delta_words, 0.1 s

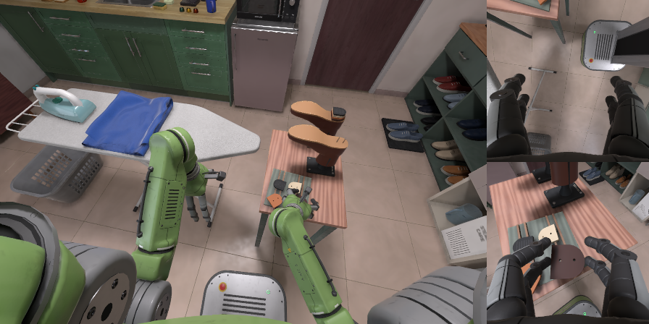R 227 720 314, 44 69 58, 80 0 -61, 51, tips 18 -33 146, 18 34 146, -18 35 147, -18 -36 147. L -119 587 271, 13 99 2, -7 3 -100, 126, tips 18 74 147, 18 -74 147, -18 -74 147, -18 74 147. Base. Camera 813, 0 83 56, 100 0 0

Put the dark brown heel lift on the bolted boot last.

R up 1 away 1 tipaway 0 open 1t500500500i500500500m500496499r500506499 L right 0 B500500500
